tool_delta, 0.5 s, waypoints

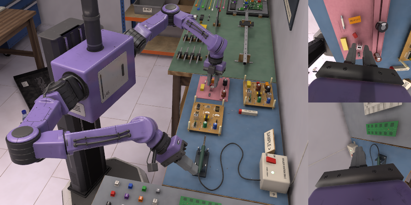R 116 795 706, 74 64 -18, -63 77 15, 0. L 277 900 1347, 0 100 0, 87 0 -49, 23. Base. Camera 1748, -1 60 80, 100 1 0

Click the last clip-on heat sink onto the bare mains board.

R500500500500500500500 L499500520500500501500
